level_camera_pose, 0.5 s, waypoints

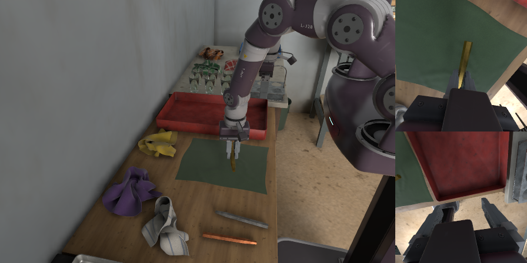R 258 468 1013, 0 100 0, 26 0 97, 94. L 111 590 759, 0 100 1, 100 0 -3, 15. Base. Camera 1419, -1 55 84, 100 2 0
R564617503500600500526500597094 L528647440500600501600500497015 B500500500

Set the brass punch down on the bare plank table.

L529652444499600501598501479000
